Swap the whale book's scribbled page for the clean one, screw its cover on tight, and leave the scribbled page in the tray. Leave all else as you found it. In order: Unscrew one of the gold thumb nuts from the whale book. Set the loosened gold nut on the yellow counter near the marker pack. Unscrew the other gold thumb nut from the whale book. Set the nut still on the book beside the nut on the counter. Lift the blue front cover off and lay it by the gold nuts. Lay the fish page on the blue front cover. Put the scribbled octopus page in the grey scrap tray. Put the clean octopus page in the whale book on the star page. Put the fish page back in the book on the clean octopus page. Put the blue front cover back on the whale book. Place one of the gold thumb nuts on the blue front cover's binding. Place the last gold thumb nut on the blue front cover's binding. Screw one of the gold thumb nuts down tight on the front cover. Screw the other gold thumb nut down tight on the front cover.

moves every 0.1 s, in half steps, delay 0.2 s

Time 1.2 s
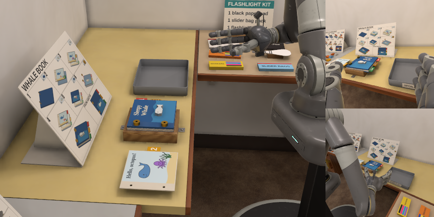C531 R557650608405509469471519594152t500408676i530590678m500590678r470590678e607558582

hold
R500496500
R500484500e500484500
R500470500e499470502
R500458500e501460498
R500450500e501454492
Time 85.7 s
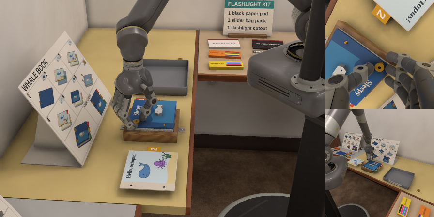C531 R481678535500600500409500459024t500475676i530522678m500522678r470523678e543534551

R502500501500612500500
R502500501500612500500
R502500501500612500500
R502500501500612500500
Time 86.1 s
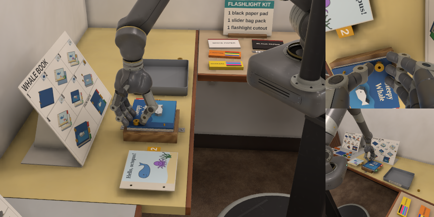C531 R481678535500600500416500554024t500475676i530522678m500523678r470523678e544533539

R502500501502612501500
R502500501502612501500
R502500501500612500500
R500500500500612500500
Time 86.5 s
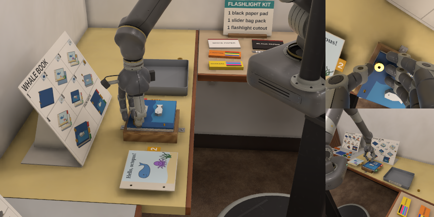C531 R481678535500600500477500597024t500475676i530522678m500523678r470523678e545534532

R501500498500612500500
R501502498500612500500
R503504499500612500500t500505500i500497500m500496500r500496500
R502502501500612500500i500496500r500495500
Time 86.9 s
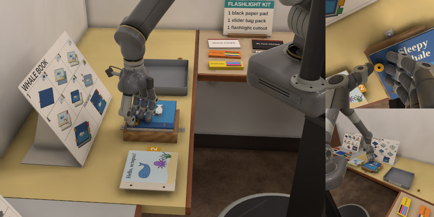C531 R481678535500600500560500580024t500475676i530522678m500523678r470523678e546536521

R501500498501604498500m500496501
R500500500501564498500t500502499i500501500m500501500r500500499
R502500501502520501500t500505498i500501500m500500499r500500499
Rt500507497i500499499m500498498r500499499
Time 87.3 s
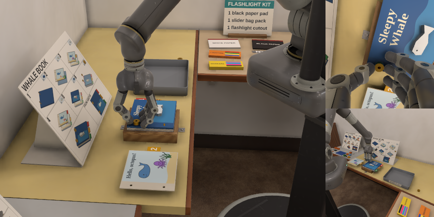C531 R481679535500600499600500507018t500478676i530519678m500519678r470519678e547540510

R502500501m500498499
R500502500500492500500t500505498i500499500m500499500r500499500
R502502501500452500500t500502499i500501500r500501500
R501500503500408500500r500501500
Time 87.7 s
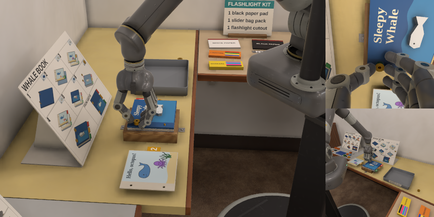C531 R481679535500600500600500498016t500480675i530519677m500520677r470518677e547540509

R501500503501388498500
R502500501501386498500t500503499i500499500m500498499r500499500
R500500500498388499500
R502500501498386499500
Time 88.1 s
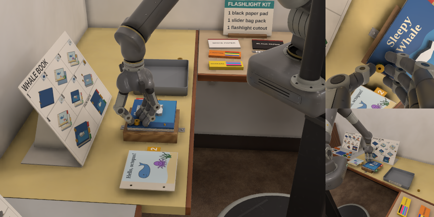C531 R481679535500600500584500554017t500479675i530519677m500520678r470519677e546537516

R502500501500386500500m500498500
R500500500500386500500
R499500502500388500500
R499500502500388500500
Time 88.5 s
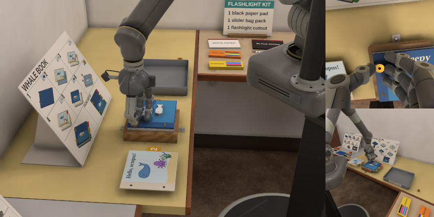C531 R481679535500600500512500599017t500480675i530518677m500520677r470518677e545535527

R499500502500388500500
R499500502498388499500
R499500502498386499500
R497502501500388500500
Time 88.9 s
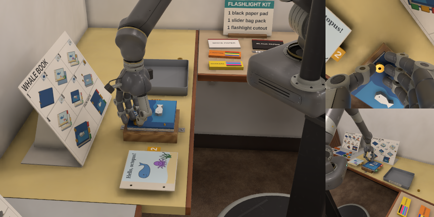C531 R481679535500600500423500564016t500480675i530518677m500520678r470518677e544533540

R498502499500388500500
R499500497500388500500m500498499
R500500500500388500500
R498500499500386500500
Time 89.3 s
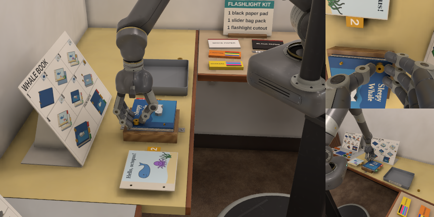C531 R481679535500600500400500493016t500480675i530518677m500520678r470518677e543534547

R498502499500386500500
R498502499498388499500
R498502499498390499500t500504499
R499500497499392502500
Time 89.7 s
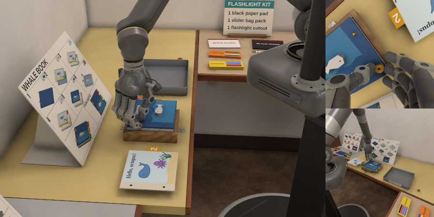C531 R481679535500600501442500418016t500479675i530518677m500519677r470518677e542535556

R499502497499392502500
R499502497500392500500m500499500
R501502498500394500500t500501500m500499500
R502502496500398500500t500499500m500501500
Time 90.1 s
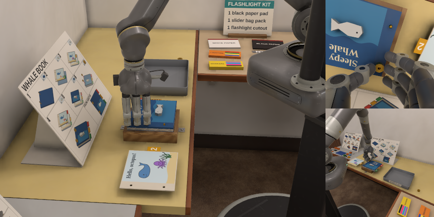C531 R481679535500600500523500403016t500479675i530518677m500519677r470518677e542538565

R502502496500426500500t500497500i500502500m500502500r500502500
R501502498498468499500
hold
Rm500500499
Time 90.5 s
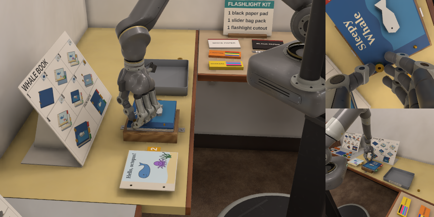C531 R481679535499600500583501445019t500478675i530519677m500520677r470518677e542541572

Rm500499500
hold
R500500500501510498500
R500498500501550498500t500501500e501486468
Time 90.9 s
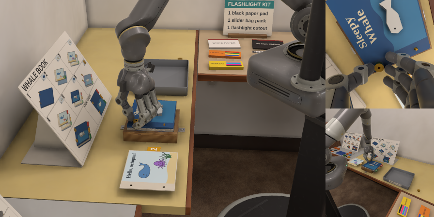C531 R481679535500600499584500445021t500476675i530520677m500521677r470520677e542541572

R501498498500592500500
R499496497502606501500
R500498500500606500500
R500498500500610500500
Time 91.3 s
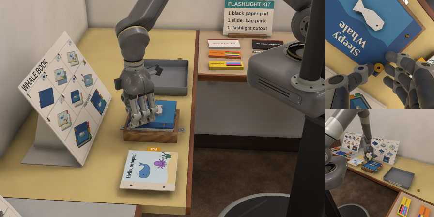C531 R481678534500600500548500413020t500476676i530520677m500520677r470520677e542538567

R500498500500612500500
R497500501500612500500
R499500502500612500500
R499500502500614500500
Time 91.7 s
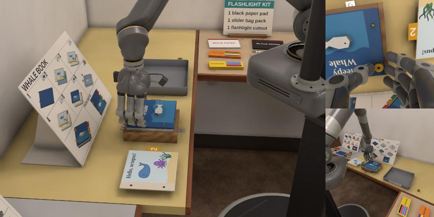C531 R481678535500600500456500410020t500477675i530520677m500520677r470520677e543535557

R500500500500614500500
R500500500500612500500t500499500i500501500m500501500r500501500
R499498502500612500500r500502500
R501498503500612500500
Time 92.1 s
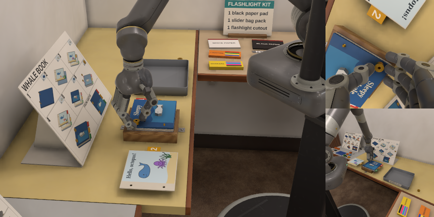C531 R481678535500600500406500467020t500477675i530520677m500520677r470520677e543534550

R502500501500612500500t500499500m500501500
R502502501500612500500i500501501r500501501
R500500500500612500500m500501501e503502449
R502500501500612500500i500501501
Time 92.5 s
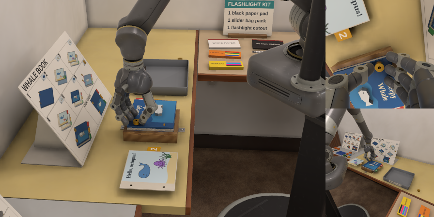C531 R481678535500600500414500552022t500476676i530521677m500521677r470521677e544533541

R502500501500612500500
R502500501501612498500
R502498501501612498500
R503500499502614501500
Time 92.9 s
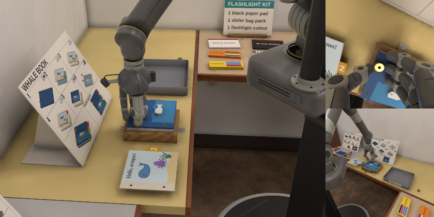C531 R481678535500600499485501599023t500476676i530522678m500522678r470522678e545534531

R503502499502612501500
R500502500500612500500
R500502500500612500500t500503501i500496500m500496500r500496500
R501502498500612500500t500504501i500495500m500495500r500495500
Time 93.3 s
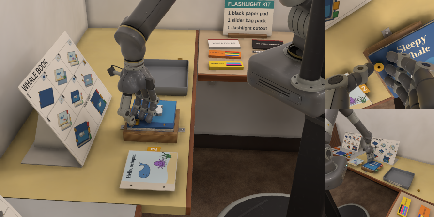C531 R481678535500600500575500566023t500476676i530522678m500522678r470522678e546537517

R501500498500608500500t500501500i500499500m500499500r500499500
R502500501500568500500t500502498i500499499m500499499r500500499
Rt500505498i500499499m500498499r500499499
R502502501501502498500t500506498i500498499
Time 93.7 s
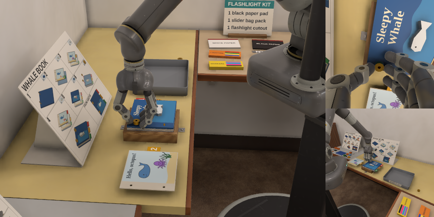C531 R481678535500600499600500499019t500477676i530519678m500520678r470519678e547541508

Rt500506498i500498499m500497499r500498499
hold
R502500501500494500500t500507497i500497499m500495498r500497499
R502500501500456500500t500507498
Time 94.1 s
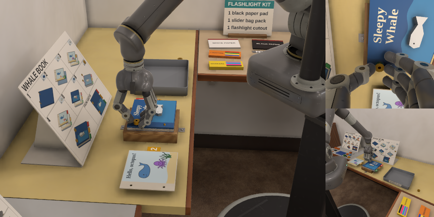C531 R481679535500600500600500498017t500479675i530518677m500519678r470518677e547541507

R501500503500410500500i500498500r500498500
R501500503500392500500
R501500503500388500500m500495499
R499500502500386500500t500502500i500501501m500497500r500501501
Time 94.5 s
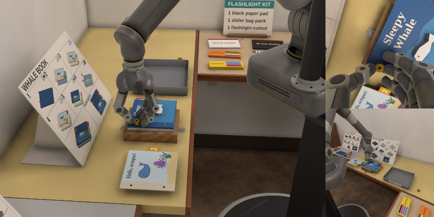C531 R481679535500600500585500552015t500480675i530515677m500519678r470515677e546538515

R499502502500386500500
R499502502500386500500
R499500502498388499500
R499502502498388499500
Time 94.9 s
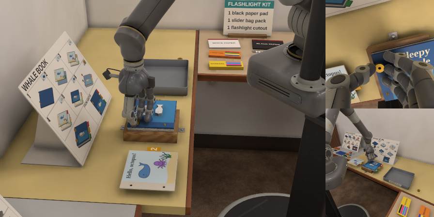C531 R481678535500600500514500599016t500480675i530516677m500519678r470516677e545535525

R499502502500386500500t500504499i500499500m500496499r500499500
R499500502500388500500
R499502502500388500500
R497502501500388500500
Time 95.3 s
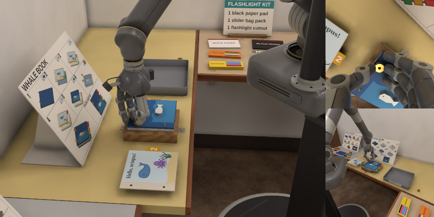C531 R481678535500600500441500581016t500480676i530516678m500519678r470516677e544534533

R498502499500388500500
R498502499498386499500
R500502500498386499500t500503499i500501500
R498502499500388500500r500501500
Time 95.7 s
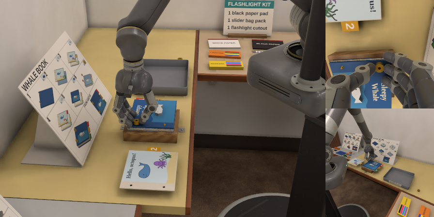C531 R481678535500600500400500506016t500480676i530515677m500518678r470516677e543533543

R498502499500388500500
R500502500500388500500m500497499
R500502500500388500500t500504499
R500502500500386500500i500499500r500499500
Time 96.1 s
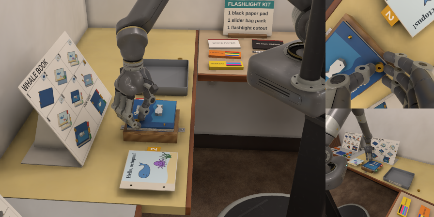C531 R481678535500600500432500427016t500479676i530516678m500518678r470516677e543535553

R501502498498386499500
R501502498498390499500
R501504498500392500500
R501504498500392500500t500501500m500499500
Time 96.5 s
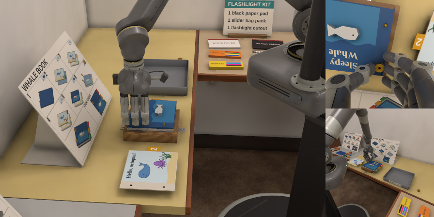C531 R481678535500600500513500401016t500479676i530516678m500518678r470516677e542537562

R500502500500394500500t500499500i500501500m500501500r500501500
R502502501498426499500t500498500i500503500m500502500r500503500
R503502499498470499500t500496500i500504500m500503500r500504500
R501502498i500504500r500504500
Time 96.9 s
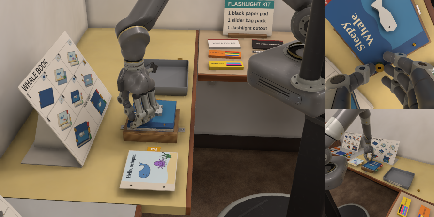C531 R481678535500600500582500443018t500478676i530516677m500520678r470516677e542540571

Rm500502500
R500500500500502500500
R500498500500532500500i500502500r500502500
R500496500500576500500e504484467
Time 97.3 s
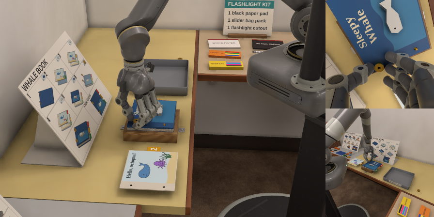C531 R481679535500600500584500445023t500475676i530520678m500522678r470520677e542540571

R501498498500598500500i500502501
R501502498500602500500t500502500i500500501m500498500r500500501
R499502502500604500500r500501500
R497500501500602500500t500504499i500498499m500497499r500499500
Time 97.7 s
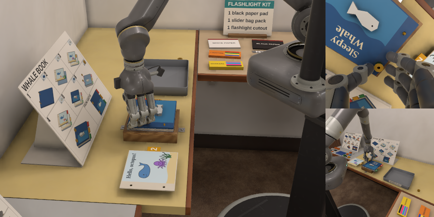C531 R481678534500600500540500408024t500475676i530522678m500522678r470521678e542538566

R498500499500570500500t500507498i500496499m500495499r500496499
R500500500500528500500t500509497i500495498m500495498r500495499
hold
Rm500495498r500497499
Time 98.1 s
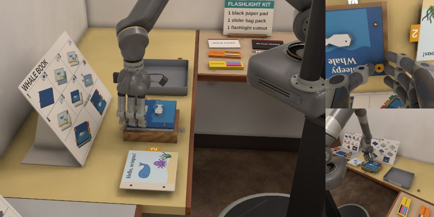C531 R481679535500600500478500402017t500479675i530518677m500519678r470519677e542536559

R501498498500496500500m500495499
R501500498500466500500i500499500
R501500498500426500500
R501500498500402500500
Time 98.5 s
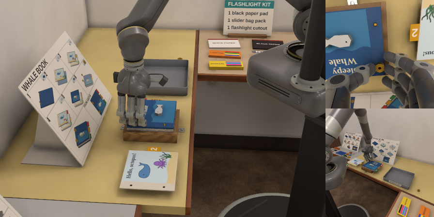C531 R481678535500600500483500401016t500480675i530516676m500519678r470516676e542536559

R503500499500396500500
R503502499500396500500t500502499m500498499
R501502498500396500500t500499500i500501500m500501500
R501502498500426500500t500497500i500502500m500502500r500502500
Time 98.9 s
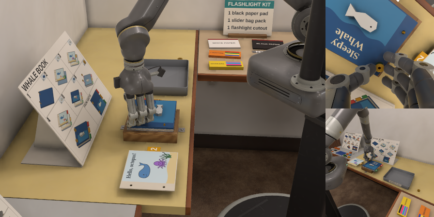C531 R481678535500600500553500415015t500480675i530516676m500519678r470516676e542538566

Ri500503500m500502500
R502502501500494500500i500502500m500502500r500502500
hold
R500500500500502500500t500498500i500502500m500502500r500502500
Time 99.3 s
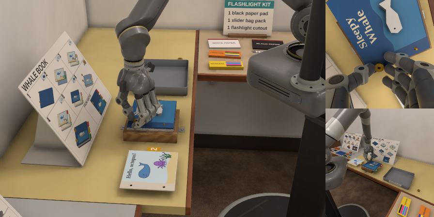C531 R481678535500600500583500445019t500478675i530518676m500520678r470518676e542540571

R498498499500532500500t500498501r500502500
R498496499500574500500t500498501
R498496499500598500500i500501500m500502500
R500498500500604500500i500503501r500502501
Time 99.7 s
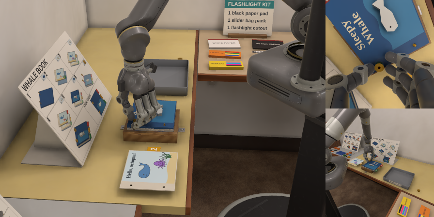C531 R481678535500600500572500431023t500476675i530520677m500522678r470520676e542539570

R500500500500604500500t500499500i500503501r500503501
R500500500498602499500i500503501r500503501
R500500500500602500500i500502501r500503501
R499500502500602500500
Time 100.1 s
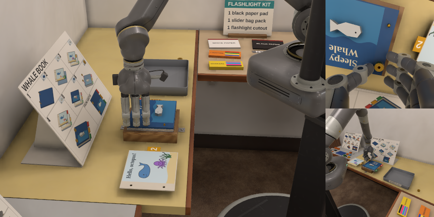C531 R481678534500600500491500400026t500475675i530522677m500524678r470522677e542536561

R500498500500602500500t500499500
R499500502500604500500
R500500500500602500500
R500500500500602500500
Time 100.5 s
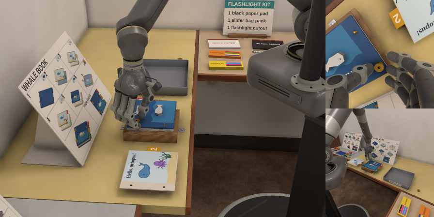C531 R481678535500600500428500430026t500474675i530523678m500524678r470524678e543535555

R502498501500602500500
R502498501500602500500
R502500501501602503500e507496450
R502502501502602505500
